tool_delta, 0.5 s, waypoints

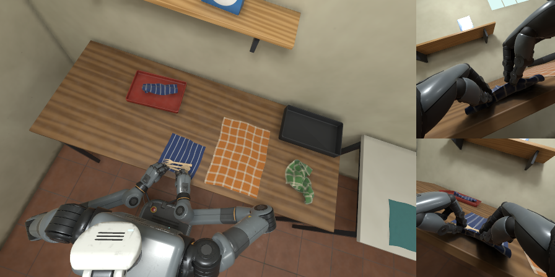R -35 1094 184, -24 82 53, 24 -48 85, 0, tips 15 38 125, 24 50 125, 6 50 125, -14 42 56. L -101 1110 213, 59 62 52, -21 74 -64, 0, tips 17 -38 125, 24 -53 125, 6 -50 126, -13 -40 67. Base. Camera 1146, 11 94 33, 99 -11 0

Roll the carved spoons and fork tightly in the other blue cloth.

R500500500t502513496i499494498m500496498r500500500 L500500500t501487496i499506498m500507497r500500495 B500500500
